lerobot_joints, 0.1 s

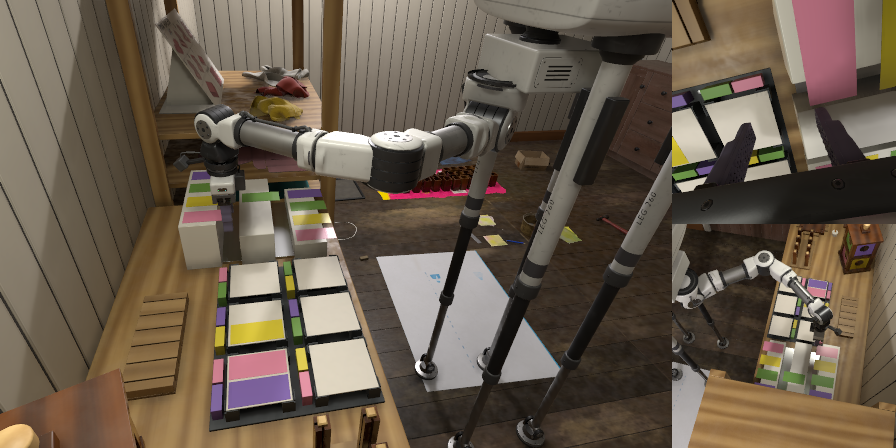R joints -41 93 90 81 -95 -88 -41, 833 -3 158, 1 -5 -100, 1 -100 5, 62. Torso joints 661. Base. Camera 753 798 659, -18 -82 -55, -98 19 4
{"j1.pos": -41.4, "j2.pos": 92.9, "j3.pos": 90.5, "j4.pos": 81.3, "j5.pos": -94.8, "j6.pos": -88.0, "j7.pos": -40.6, "grip.pos": 56, "t1.pos": 661.4, "forward.pos": 0.0, "left.pos": 0.0, "turn_left.pos": 0.0}

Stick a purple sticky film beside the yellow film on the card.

{"j1.pos": -34.9, "j2.pos": 93.3, "j3.pos": 90.2, "j4.pos": 79.4, "j5.pos": -95.0, "j6.pos": -88.8, "j7.pos": -45.2, "grip.pos": 56, "t1.pos": 660.1, "forward.pos": 0.0, "left.pos": 0.0, "turn_left.pos": 0.0}
